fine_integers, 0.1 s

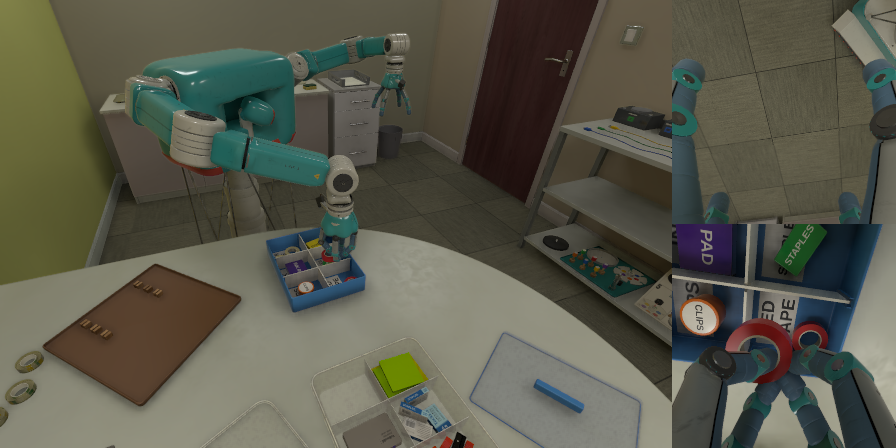R 573 -196 108, -1 0 -100, 93 36 -1, 4, tips 0 -14 122, 11 0 122, 0 3 121, -11 0 122. L 364 456 275, 0 0 -100, 0 -100 0, 126, tips 0 73 123, 73 0 123, 0 -73 123, -73 0 123. Base. Camera 937 -741 645, -47 68 -56, 82 57 0
57254,-19625,10764,-17731,-25890,119,362,0,-1443,12225,1133,0,12239,0,259,12058,-1062,0,12240,36391,45561,27458,-31404,-20,-1,12610,0,7270,12313,7278,0,12309,0,-7275,12311,-7277,0,12310,0,0,0

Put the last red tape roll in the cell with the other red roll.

57581,-18955,10814,-17882,-25816,64,0,0,-555,11746,30,-100,11640,0,-256,11745,37,-100,11641,36365,45523,27521,-31402,-21,-9,12610,0,7271,12312,7281,0,12308,0,-7275,12311,-7278,0,12309,0,-2,-2
